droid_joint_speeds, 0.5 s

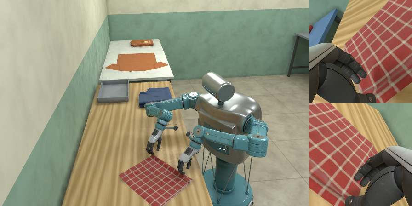R joints 99 35 -66 112 54 -95 62, 599 -124 64, 0 0 -100, 100 8 0, 31, tips 15 24 125, 21 70 125, 4 70 125. L joints 129 32 -102 114 68 -80 89, 579 103 63, -1 0 -100, -100 -8 1, 31, tips 15 -23 124, 21 -70 125, 4 -70 125. Torso joints 108. Base. Camera 1362 815 1018, -56 -69 -46, -77 64 -2

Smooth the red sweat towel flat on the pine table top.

[-0.04, -0.02, -0.03, -0.02, -0.05, 0.04, 0.01, 0.68, 0.000, 0.000, 0.000, 0.000, 0.000, 0.000, 0.000, 0.000, 0.000, -0.03, -0.04, -0.04, -0.02, -0.06, 0.03, 0.06, 0.67, 0.000, 0.000, 0.000, 0.000, 0.000, 0.000, 0.000, 0.000, 0.000, -0.001, 0.000, 0.000, 0.000]
